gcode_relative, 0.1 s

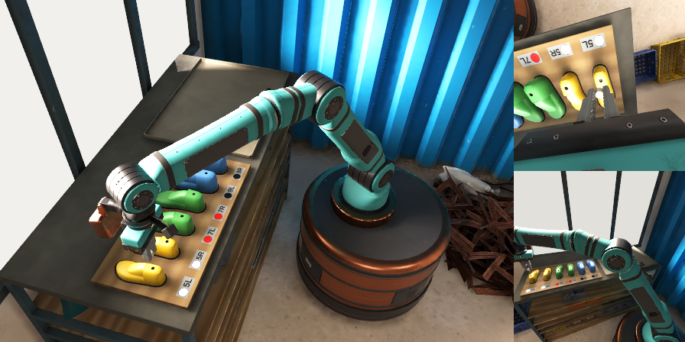R 515 784 130, 0 0 -100, -6 100 0, 14. Camera 61 1299 1025, 24 -68 -70, -94 -34 1

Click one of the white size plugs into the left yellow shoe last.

G91 G1 X-0.1 Y0.1 Z-6.2 A0.0 B0.0 C0.0 S0.0
